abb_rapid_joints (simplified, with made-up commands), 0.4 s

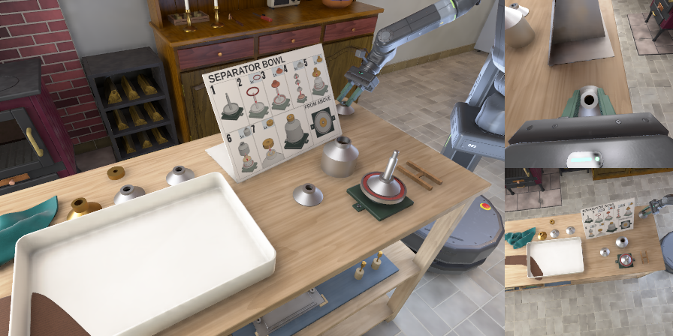R joints 67 39 79 48 32 111, 347 -566 49, 59 -38 -71, -55 -84 0, 32. Torso joints 374. Base. Camera 1406 -446 574, -69 -32 -64, -42 91 0
MoveAbsJ [67.0,39.2,79.4,48.2,31.5,110.9], v10, fine, tool0;
g_MoveTo 32.1;
Set_torso [373.8];
Set_base [0.0,0.0,0.0];

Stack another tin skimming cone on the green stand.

MoveAbsJ [62.1,36.2,77.4,42.9,34.7,117.5], v200, fine, tool0;
g_MoveTo 22.1;
